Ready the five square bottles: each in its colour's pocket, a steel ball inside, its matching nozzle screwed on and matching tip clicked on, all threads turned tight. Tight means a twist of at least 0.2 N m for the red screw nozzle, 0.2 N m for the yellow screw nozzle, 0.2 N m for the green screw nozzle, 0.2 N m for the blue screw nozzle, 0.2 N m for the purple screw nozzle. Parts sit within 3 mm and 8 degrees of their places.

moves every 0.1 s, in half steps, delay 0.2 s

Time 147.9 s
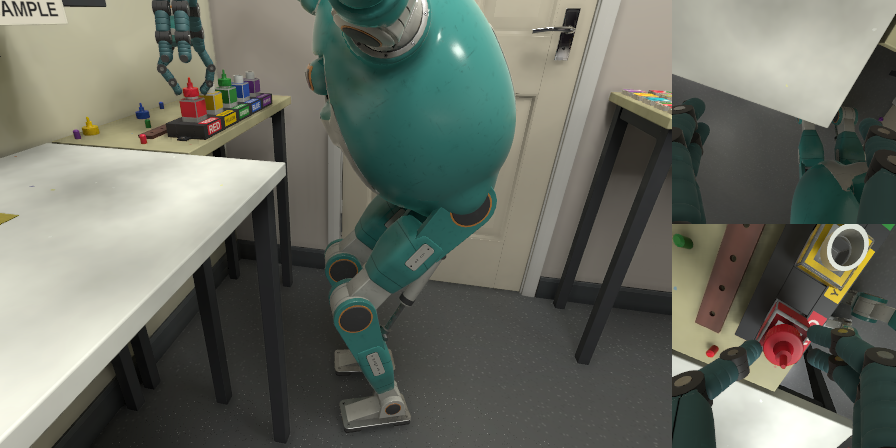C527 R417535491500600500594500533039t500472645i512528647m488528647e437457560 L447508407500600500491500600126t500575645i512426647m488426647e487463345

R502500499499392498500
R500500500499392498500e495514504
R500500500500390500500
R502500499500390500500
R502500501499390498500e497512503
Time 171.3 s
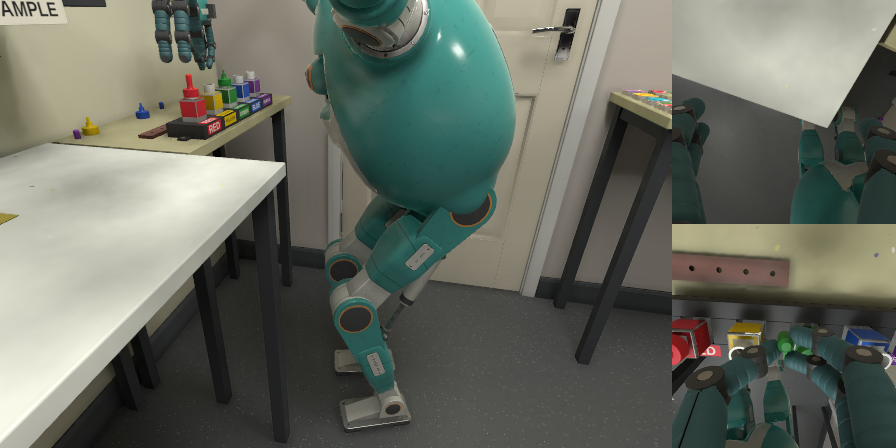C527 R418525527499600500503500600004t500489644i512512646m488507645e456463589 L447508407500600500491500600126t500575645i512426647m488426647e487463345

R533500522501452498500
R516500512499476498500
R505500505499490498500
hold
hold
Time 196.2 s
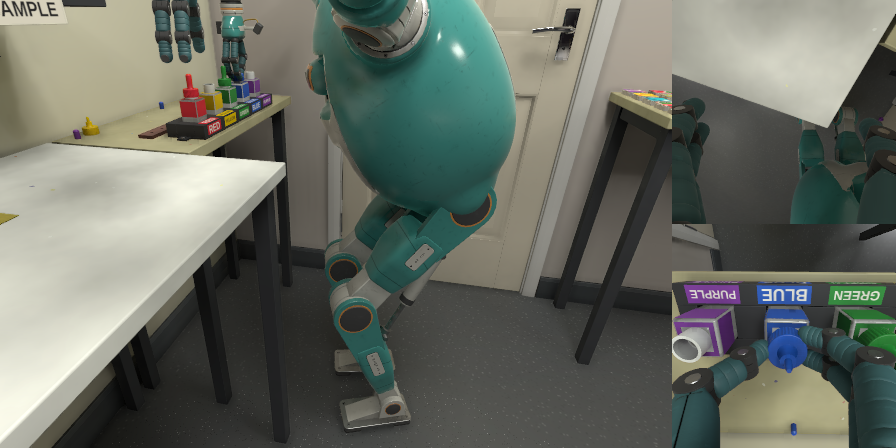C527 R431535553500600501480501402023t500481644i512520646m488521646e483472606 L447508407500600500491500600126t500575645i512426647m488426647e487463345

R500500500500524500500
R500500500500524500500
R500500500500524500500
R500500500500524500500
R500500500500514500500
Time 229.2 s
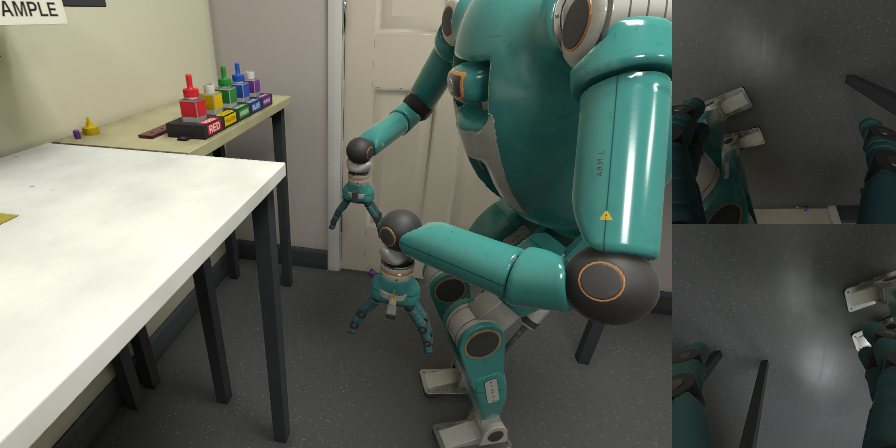C527 R517637511500600500596500471126t500425646i512574646m488574646e564559565 L528637399500600500404500529126t500575645i512426647m488426647e579566346

R500526500e502530501 L502526501e495530497
R498532501500500500500e500534500 L500532500e497532497
R500540500e502540499 L502540499e497536497
R501546502e503542497 L500546500e498538499
R500548500e503542497 L499548498e498538501
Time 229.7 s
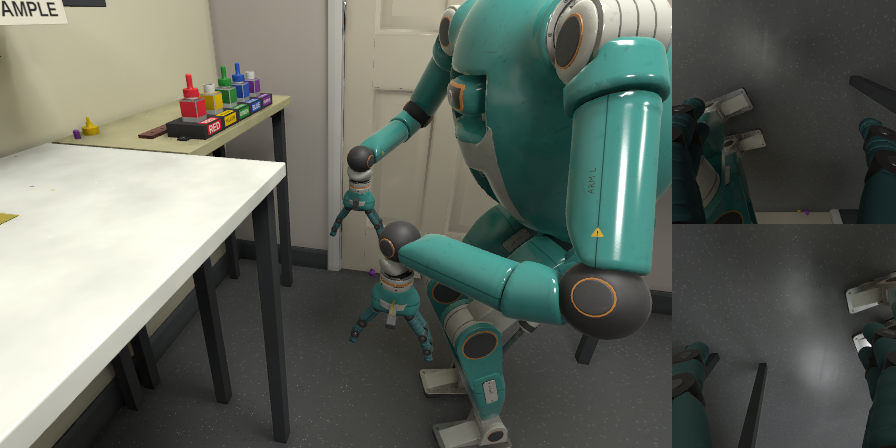C527 R518643511501600500596500471126t500425646i512574646m488574646e565566565 L528643399501600500404501529126t500575645i512426647m488426647e578572346

R500546500e501540498 L500544500e498538499
R500540500e500538500 L500540500e498538499
R500536500e500538500 L500538500e498538499
R500538500e500540500 L500538500e498538499
R500540500e500540500 L498540501e498540499
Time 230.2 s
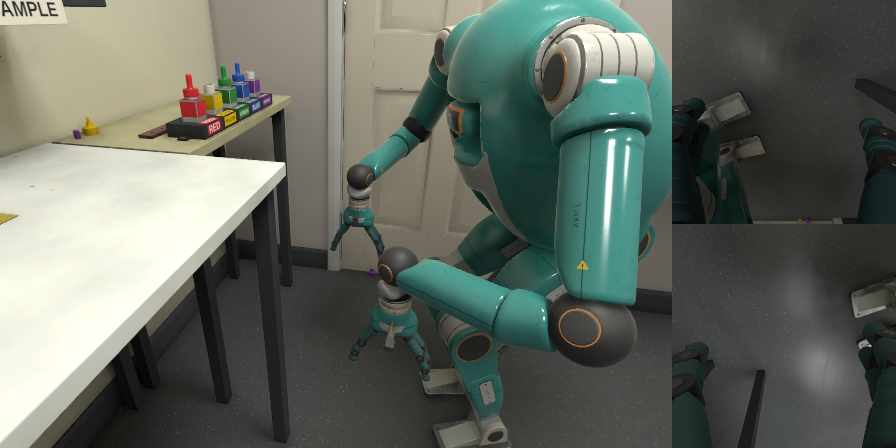C527 R518656511501600500596499471126t500425646i512574646m488574646e565577565 L528656399501600500404501529126t500575645i512426647m488426647e578583345

R498542501e499540498 L498542501e498540499
R498542501e499540498 L500542500e498538499
R500540500e499540498 L500540500e498538499
R500538500e500540500 L500538500e498540499
R500542500e500542500 L500540500e498540499
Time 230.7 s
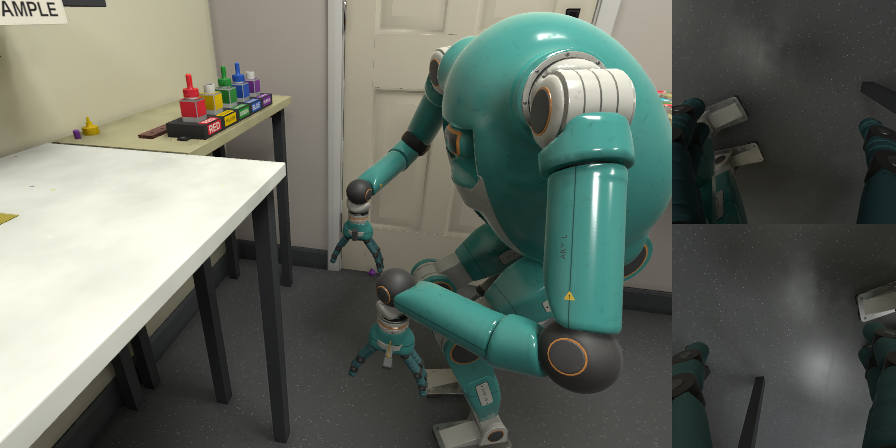C527 R518667511501600500596500471126t500425646i512574646m488574646e565588564 L528667399501600500404501529126t500575645i512426647m488426647e577594345

R500542500e500542500 L500542500e498540499
R499538498e498540501 L500540500e497540497
R500538500e498540501 L499538498e497540497
R500542500499500498500e500542500 L499542498e498542499
R500542500e500542500 L500542500e498544499
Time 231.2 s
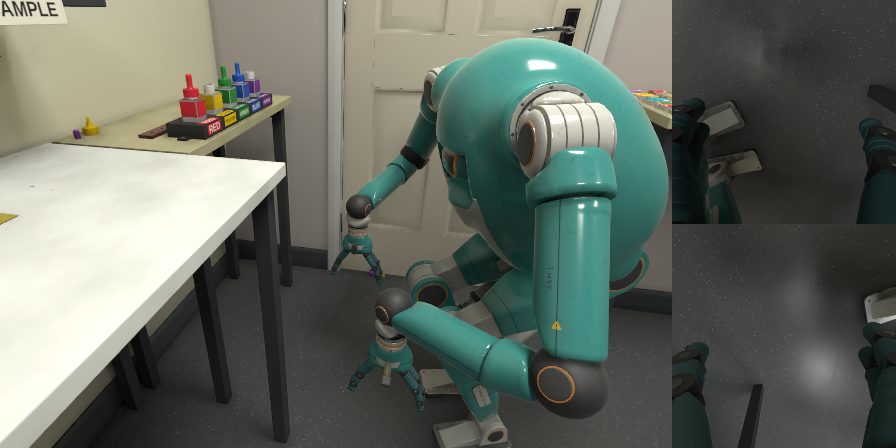C527 R518679511501600500596500471126t500425646i512574646m488574646e565599564 L528679399501600500404501529126t500575645i512426647m488426647e576605344

R500540500500500500500e499542502 L500540500e495544497
R500542500e499542502 L500540500e495544497
R500540500e499542502 L498540501e495544497
R498540501e501542502 L498540501e495544497
R500538500e501542502 L500538500e497544497
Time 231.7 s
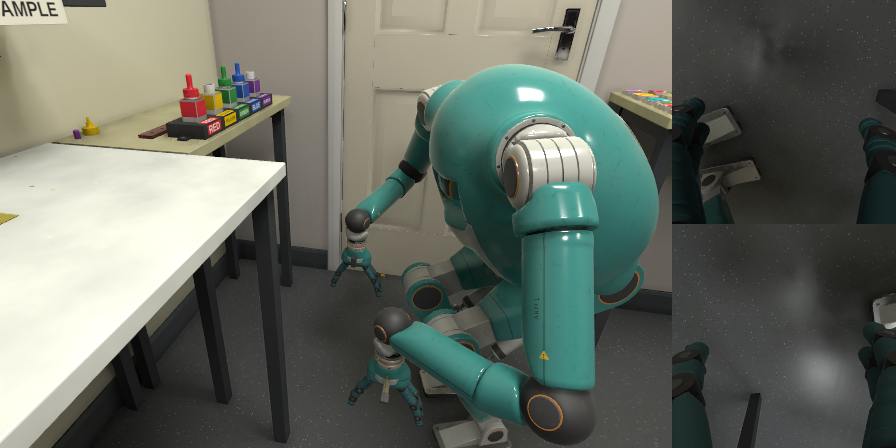C527 R518690511501600500596499471126t500425646i512574646m488574646e565611565 L528690399501600500404501529126t500575645i512426647m488426647e576617344

R500538500e499542502 L500538500e497544497
R498540501e499542502 L500540500e497544497
R498540501e501542502 L499540498e497544497
R500540500e501542502 L498540499e497544497
R500538500e501542502 L498538501e495544497
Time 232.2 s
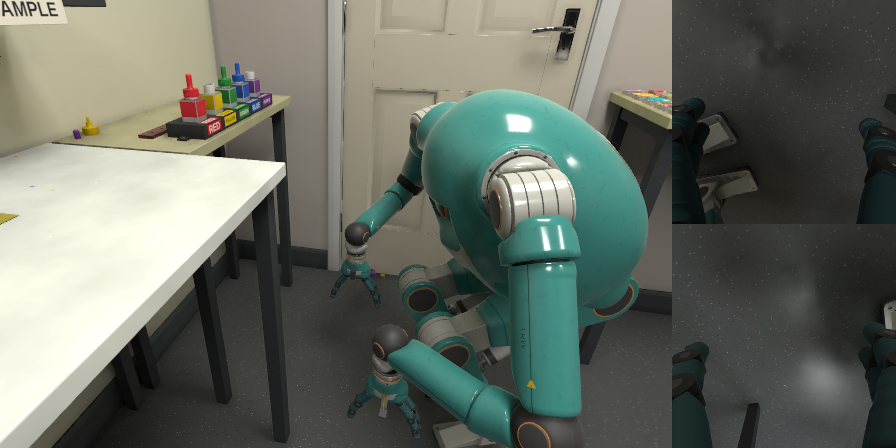C527 R518700511501600500596499471126t500425646i512574646m488574646e564623565 L528700399501600500404501529126t500575645i512426647m488426647e575629343

R498538501e501542502 L498538501e497542497
R498538501e500540500 L499540498e497540497
R500536500501500502500e502538499 L500538500e497538497
R500536500e504536499 L498534501e498538499
R498534499e504536499 L498532501e499536498
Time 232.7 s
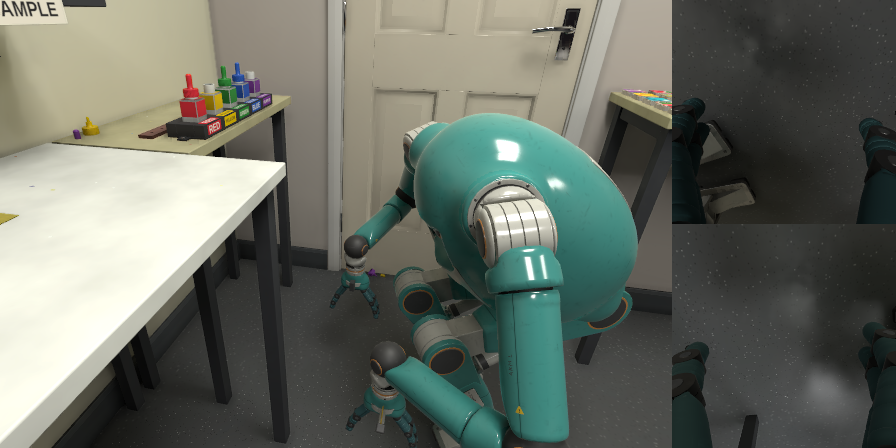C527 R517712511501600500596499471126t500425646i512574646m488574646e564635565 L528712399501600500404501529126t500575645i512426647m488426647e574641342

R498530499e502534499 L500530500e499534498
R500524500e504528499 L500524500e499528498
R500516500e506518498 L500516500e502518499
R500510500e505510496 L500510500e502508499
Re507506496
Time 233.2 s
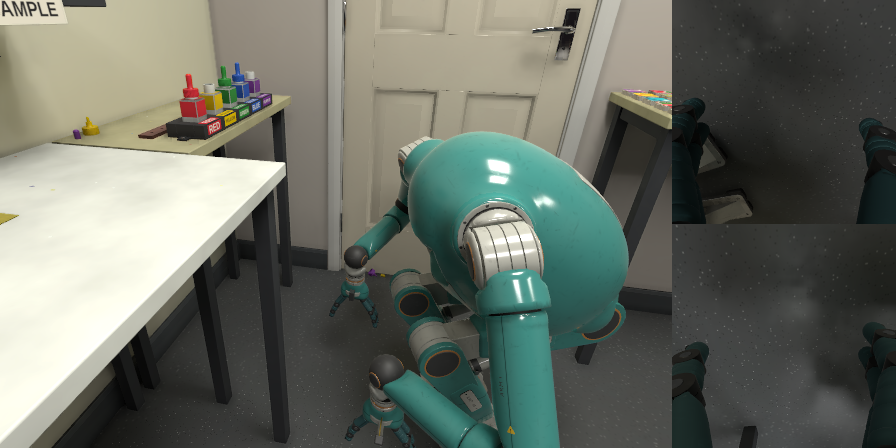C527 R517720511500600500596500471126t500425646i512574646m488574646e565644565 L528720399501600500404501529126t500575645i512426647m488426647e573650341

hold
hold
L500502500501500502500
hold
hold
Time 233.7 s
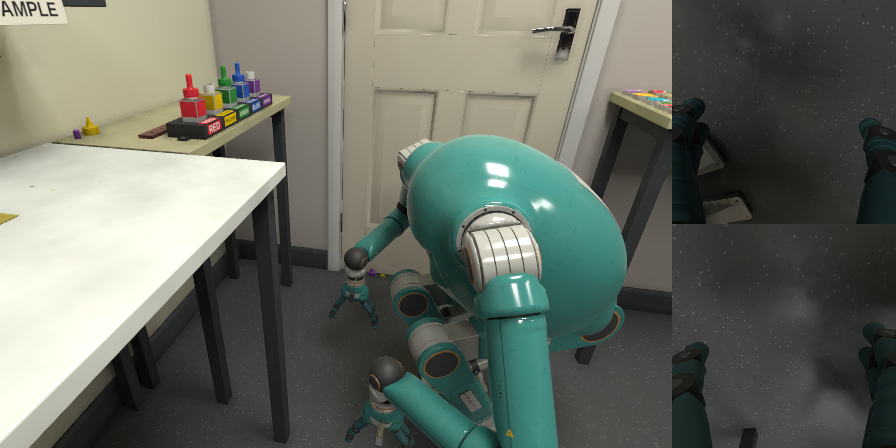C527 R517721511500600500596500471126t500425646i512574646m488574646e566646564 L528721399501600500404501529126t500575645i512426647m488426647e573651342

hold
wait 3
B501499496
L500500500 B501498488
B501496479
B501494471
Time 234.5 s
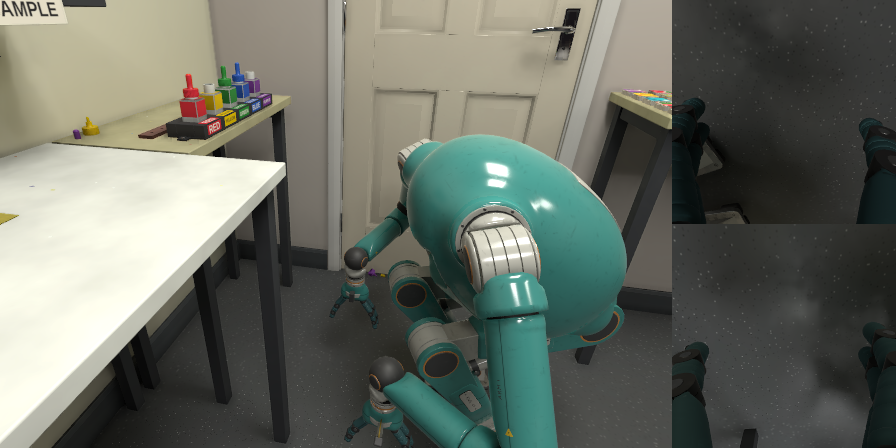C527 R517722512500600500596500470126t500425646i512574646m488574646e566646565 L527722400500600500404500530126t500575645i512426647m488426647e573651342

B502492462
B503491454
B503490447
B503488441
B503487435
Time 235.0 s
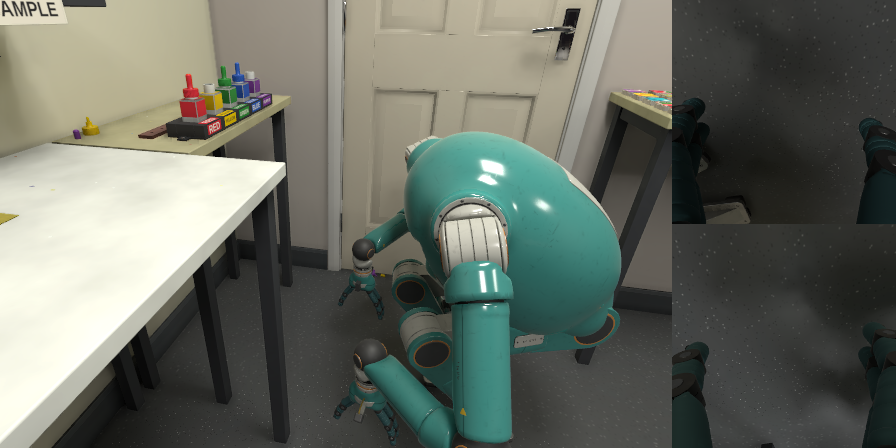C527 R525722527500600500590500457126t500425646i512574646m488574646e579646571 L519722415500600500410500543126t500575645i512426647m488426647e558651349

B503486430
B503485426
B503485423
B503485421
B503484420
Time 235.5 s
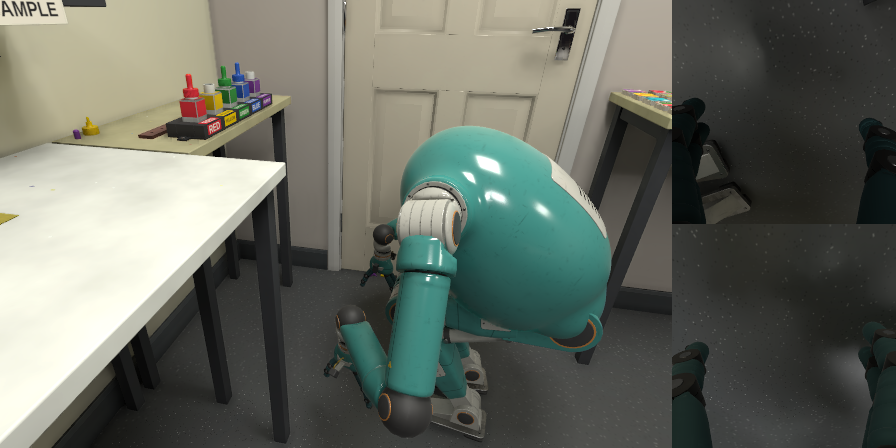C527 R545722552500600500576500435126t500425646i512574646m488574646e608646580 L510722445500600500424500565126t500575645i512426647m488426647e531651371

B504484420
B504484421
B504485422
B503485425
B503486430
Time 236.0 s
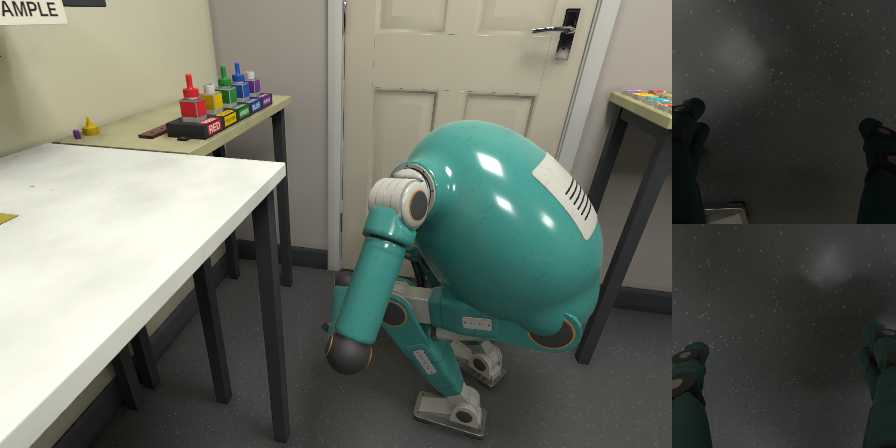C527 R573722571500600500555500417126t500425646i512574646m488574646e644646581 L509722478500600500445500583126t500575645i512426647m488426647e508651404

B503487435
B503488440
B502490446
B502491453
B502492461
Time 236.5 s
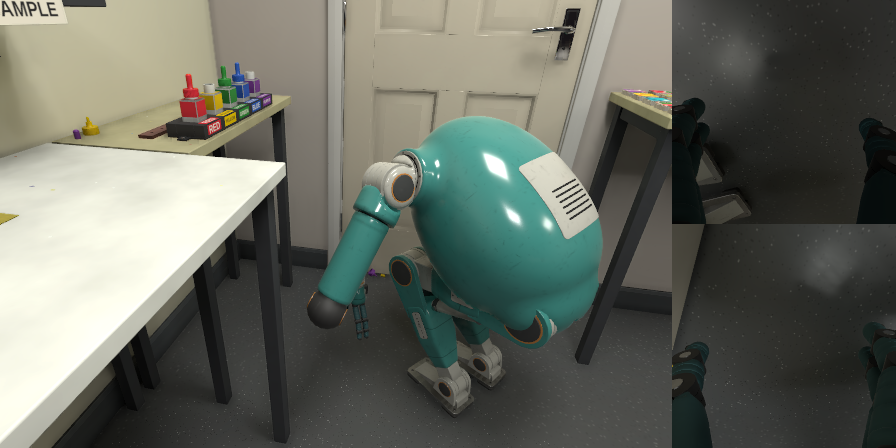C527 R605722582500600500530500404126t500425646i512574646m488574646e674646572 L518722511500600500470500596126t500575645i512426647m488426647e496651438

B502494469
B501496478
B501498487
B501500494
B503504489
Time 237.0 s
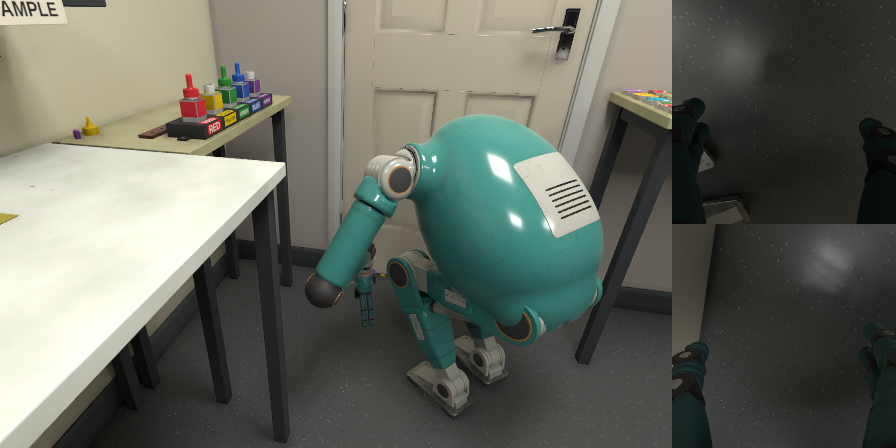C527 R619722584500600500518500402126t500425646i512574646m488574646e689646564 L524722524500600500482500598126t500575645i512426647m488426647e494651456

B508511476
B515518460
B520523447
B523527437
B525529433
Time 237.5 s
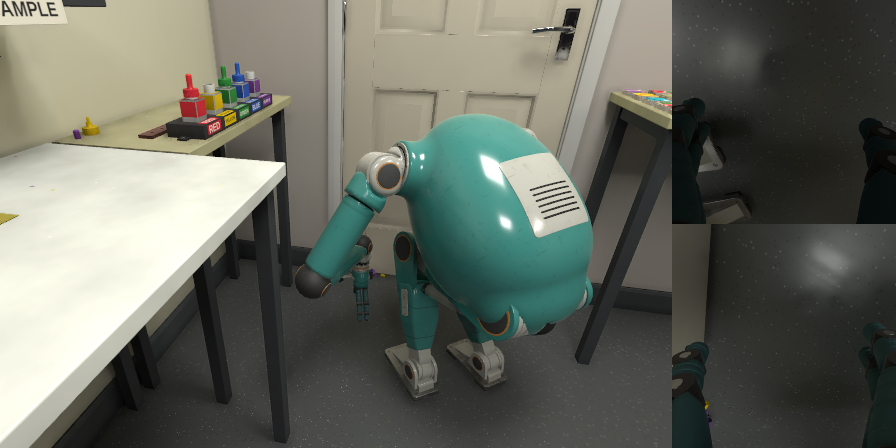C527 R622722583500600500508500400126t500425646i512574646m488574646e689646559 L521722533500600500492500600126t500575645i512426647m488426647e486651466

B525529433
B523526438
B519522447
B514517460
B508511475
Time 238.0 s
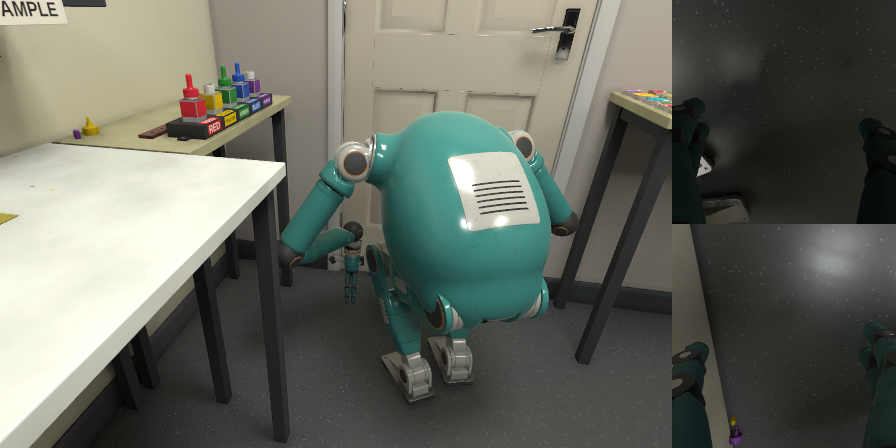C527 R626722581500600500484500401126t500425646i512574646m488574646e686646540 L516722556500600500516500599126t500575645i512426647m488426647e466651500

hold
hold
hold
hold
hold
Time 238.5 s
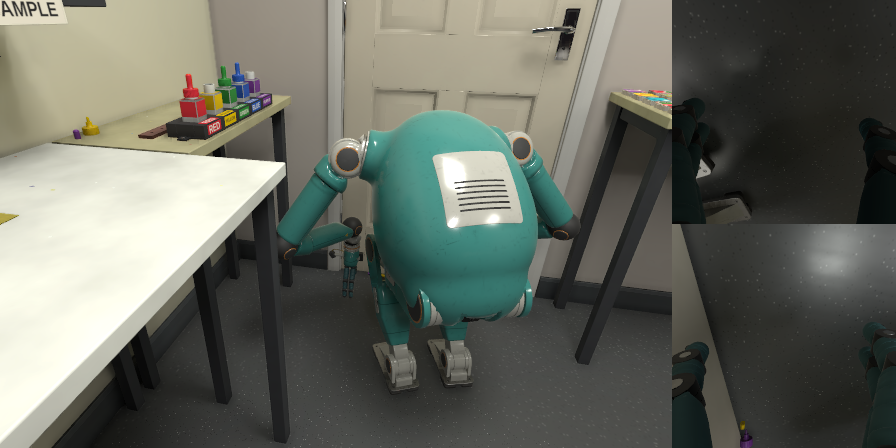C527 R627722580500600500478500403126t500425646i512574646m488574646e683646534 L516722562500600500522500597126t500575645i512426647m488426647e461651512

R486502504
R470504510
R445506519
R422510525
R407514530
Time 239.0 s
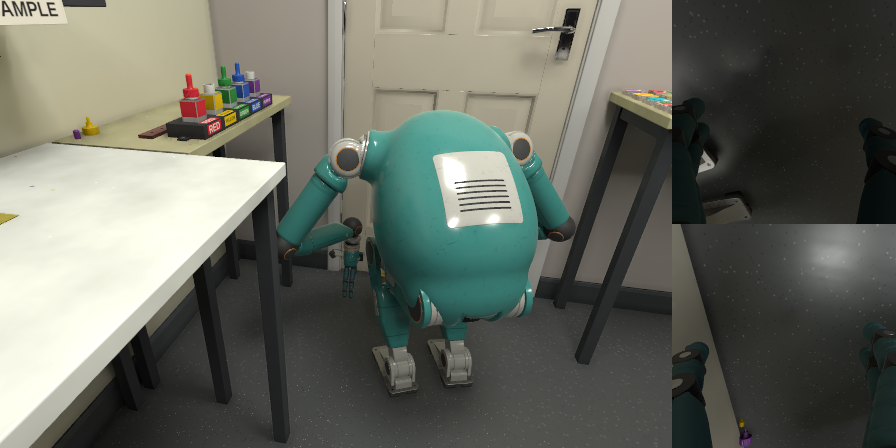C527 R623722581500600500477500403126t500425646i512574646m488574646e681648536 L516722562500600500522500597126t500575645i512426647m488426647e462651512

R403514533e432536570
R401516533e443520594
R403520533e441512601
R403522533e434506593
R404524535e425502583
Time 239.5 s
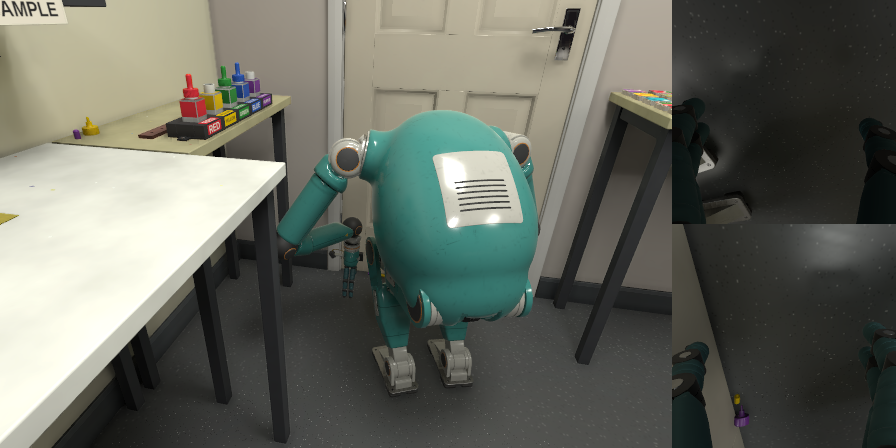C527 R600726589501600500478500403126t500425646i512574646m488574646e663658552 L516722562500600500522500597126t500575645i512426647m488426647e462651512

R405528532e420496580
R408534534e415494567
R410540535e409492554
R414544534e406490542
R424550531e406486534
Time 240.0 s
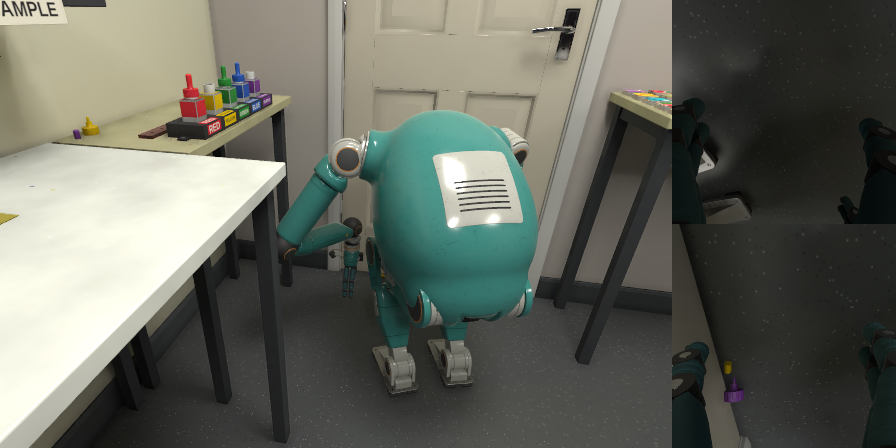C527 R571735600501600500477500403126t500425646i512574646m488574646e642659575 L516722562500600500522500597126t500575645i512426647m488426647e462651512

R436554530e409482525
R459546524e430486511
R479532514
R493516504
hold
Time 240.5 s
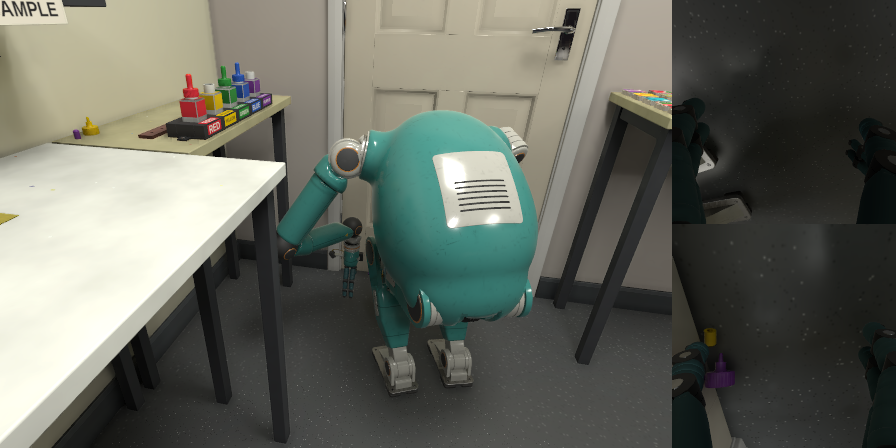C527 R554748607501600500477500403126t500425646i512574646m488574646e616655584 L516722562500600500522500597126t500575645i512426647m488426647e462651512

hold
hold
hold
R505506509
R507514517
R506520515501498502500
